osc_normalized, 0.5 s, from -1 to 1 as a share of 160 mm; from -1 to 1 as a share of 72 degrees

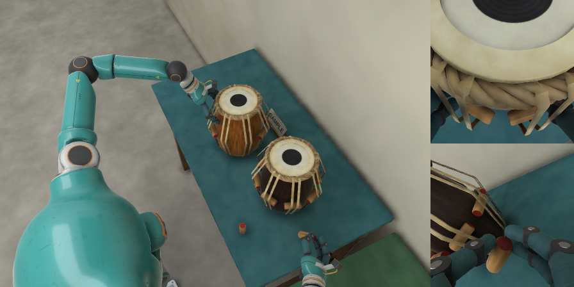R 585 -220 890, 65 68 -34, 36 -67 -64, 13, tips 0 -16 145, 12 11 145, -12 18 147. L 559 340 964, 46 -29 -84, -56 -83 -1, 88, tips 0 51 145, 12 -52 145, -12 -56 146. Base. Camera 204 -412 1919, 23 53 -81, 87 -49 -7

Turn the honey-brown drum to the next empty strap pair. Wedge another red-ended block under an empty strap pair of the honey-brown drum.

[-0.529, 0.576, 0.081, 0.174, 0.172, -0.027, 1.00, 0.000, 0.005, -0.004, 0.000, -0.007, -0.005, 0.000, 0.001, 0.000, 0.059, 0.058, -0.006, -0.001, -0.004, -0.150, -0.16, 0.000, 0.000, 0.000, 0.000, 0.000, 0.000, 0.000, 0.000, 0.000, 0.000, 0.000, 0.000]
